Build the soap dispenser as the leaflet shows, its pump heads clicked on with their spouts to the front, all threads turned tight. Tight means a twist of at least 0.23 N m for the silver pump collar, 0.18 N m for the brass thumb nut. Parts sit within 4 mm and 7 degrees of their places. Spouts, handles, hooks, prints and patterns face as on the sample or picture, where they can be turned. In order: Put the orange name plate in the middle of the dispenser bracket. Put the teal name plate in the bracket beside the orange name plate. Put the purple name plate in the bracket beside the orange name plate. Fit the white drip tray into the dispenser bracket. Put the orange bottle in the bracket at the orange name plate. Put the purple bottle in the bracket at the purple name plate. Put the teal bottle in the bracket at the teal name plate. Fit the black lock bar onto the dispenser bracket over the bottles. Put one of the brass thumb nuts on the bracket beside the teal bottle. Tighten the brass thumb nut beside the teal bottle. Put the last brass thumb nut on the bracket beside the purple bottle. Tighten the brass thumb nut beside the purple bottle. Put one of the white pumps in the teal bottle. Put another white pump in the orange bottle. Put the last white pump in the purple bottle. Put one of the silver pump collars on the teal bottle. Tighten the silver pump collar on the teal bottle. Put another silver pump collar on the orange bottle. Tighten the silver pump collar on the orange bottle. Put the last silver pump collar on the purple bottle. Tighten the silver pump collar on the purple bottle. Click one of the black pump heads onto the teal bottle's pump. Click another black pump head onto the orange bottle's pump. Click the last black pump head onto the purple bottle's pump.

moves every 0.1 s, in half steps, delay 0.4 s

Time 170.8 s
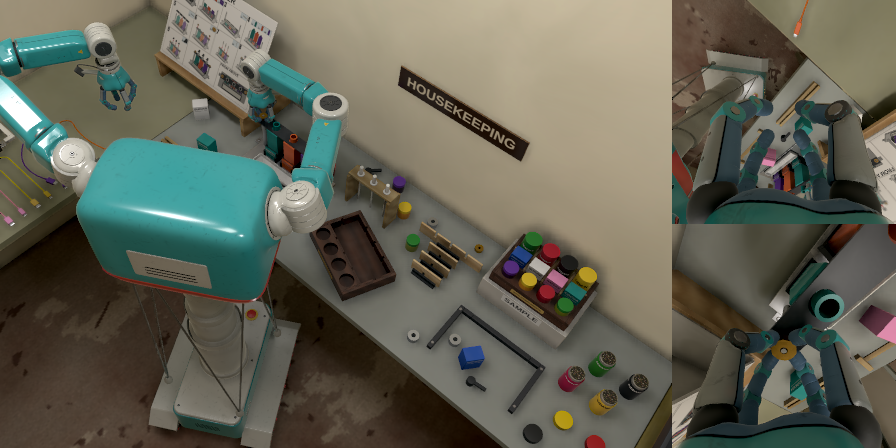C556 R458854587503600506421505440018t500484622i516500622m500516622r484500622e508794533 L362820565501600499434501575035t500524623i524500623m500476623r476500623e299761529

R498494501504572505500
R498494501504574505500
R498494501504574505500
R498494501504572505500
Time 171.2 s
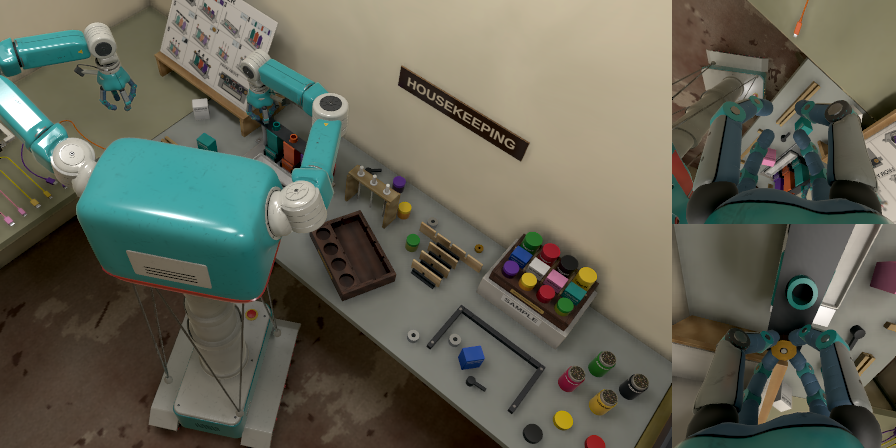C556 R458854587503600505402504482018t500484622i516500621m500516622r484500622e508795533 L362821565501600499434501575035t500524623i524500623m500476623r476500623e299762529

R498494501504574505500
R498494501504574505500
R498494501504574505500e500494500
R500494503504574505500
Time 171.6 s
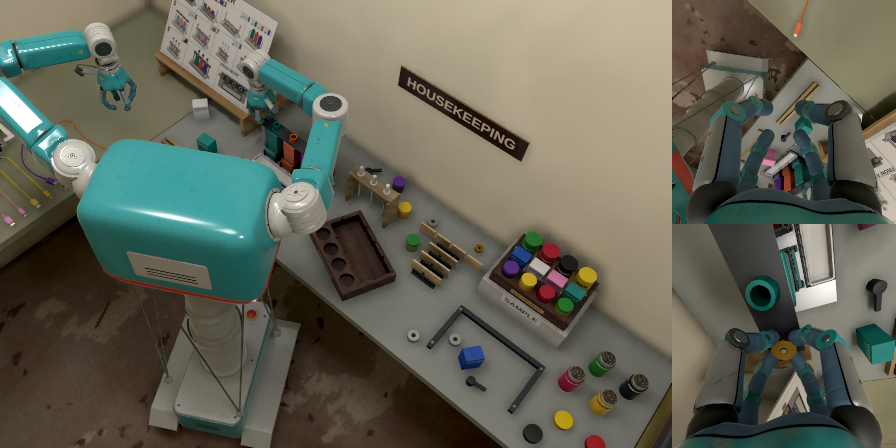C556 R458854587502600506410500543018t500484622i516500621m500516622r484500622e508796533 L362820565501600499434501575035t500524623i524500623m500476623r476500623e299762529

R501494502504572505500
R501494502504572505500
R501494502502574503500
R501494502502574503500
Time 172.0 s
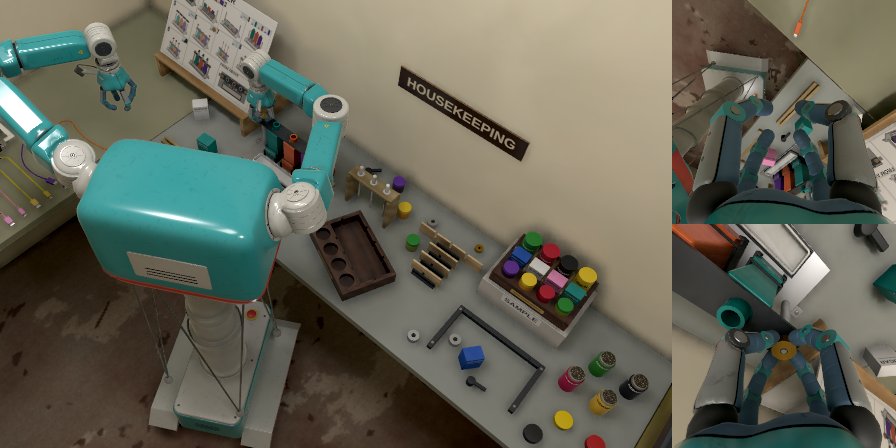C556 R458854587502600505441497581018t500484622i516500621m500516622r484500622e508796533 L362820565501600499434501575035t500524623i524500623m500476623r476500623e299762529

R501494502505574504500
R501494502505574504500
R501494502502574503500
R501494502502576503500e500496500
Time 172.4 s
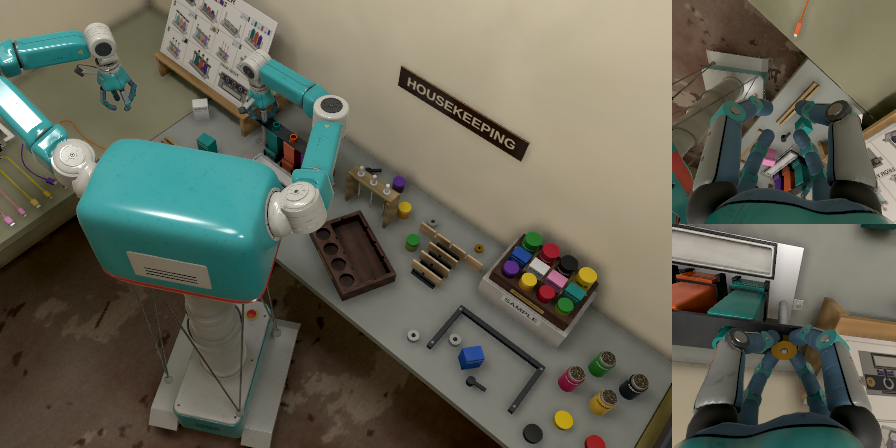C556 R458854587502600505492495600018t500485622i516500621m500516622r484500622e508797533 L362820565501600499434501575035t500524623i524500623m500476623r476500623e299762529

R501494502504574505500t500528479i463499470m500462468
R503494500505574504500
R503494500504574502500
R503494500502574503500
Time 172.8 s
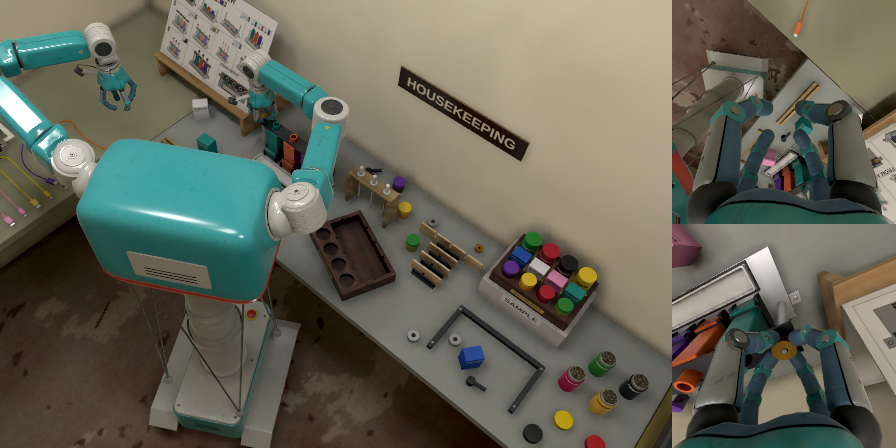C556 R458854587502600505547495588018t500485621i516500621m500516622r484500622e508798533 L362820565501600499434501575035t500524623i524500623m500476623r476500623e299762529

R503494500502574503500
R503494500502574503500
R503494500502574503500
R499496498500500500500
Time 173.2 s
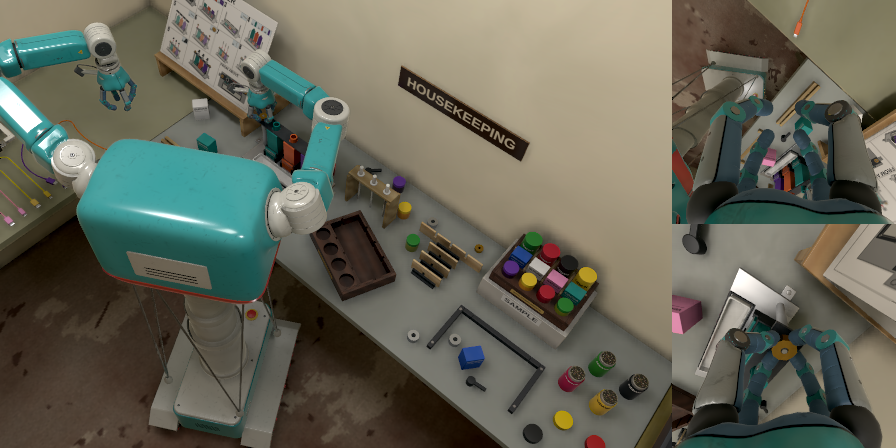C556 R458854587502600505587496550018t500485621i516500622m500516622r484500622e508799532 L362820565501600499434501575035t500524623i524500623m500476623r476500623e299762529

hold
hold
hold
hold
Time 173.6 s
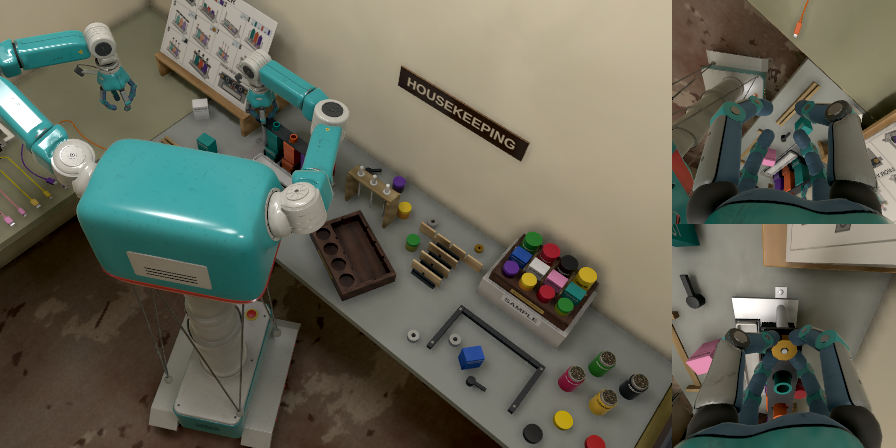C556 R458854587502600505600498504018t500485621i516500622m500517622r484500622e508801532 L362820565501600499434501575035t500524623i524500623m500476623r476500623e299762529

R500496497500502500500
R500496497501516502500
R499496498501532502500
R499496498501540502500i463500468m500462467
R499496498501542502500
